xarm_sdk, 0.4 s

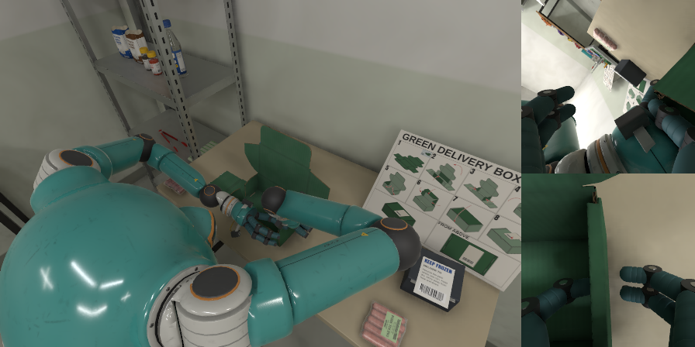R 436 -104 811, 40 -3 -92, -8 -100 0, 24, tips 0 -22 129, 12 20 130, -12 20 130. L 331 -114 907, 15 -97 -17, 80 22 -56, 85, tips 0 56 145, 12 -46 146, -12 -46 147. Base. Camera -14 -390 1573, 53 49 -70, 63 -78 -7
right.set_servo_cartesian([436.1, -104.2, 810.5, -179.9, -23.5, -4.3])
right.set_gripper_position(163)
right.move_thumb(0.0, -21.5, 129.4)
right.move_index(11.5, 19.7, 130.4)
right.move_middle(-11.5, 19.7, 130.3)
left.set_servo_cartesian([331.4, -113.6, 907.1, -106.9, 54.0, 175.0])
left.set_gripper_position(572)
left.move_thumb(0.0, 55.8, 144.5)
left.move_index(11.5, -46.3, 146.2)
left.move_middle(-11.5, -46.1, 146.5)
base.move(0.0, 0.0, 0.0)

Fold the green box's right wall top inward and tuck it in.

right.set_servo_cartesian([437.5, -104.5, 808.9, -179.9, -23.4, -4.3])
right.set_gripper_position(164)
right.move_index(11.5, 19.9, 130.2)
right.move_middle(-11.5, 19.3, 130.2)
left.set_servo_cartesian([332.0, -112.2, 899.6, -106.5, 52.4, 175.5])
left.set_gripper_position(578)
left.move_thumb(0.0, 56.2, 145.0)
left.move_index(11.5, -46.2, 146.2)
left.move_middle(-11.5, -46.1, 146.6)
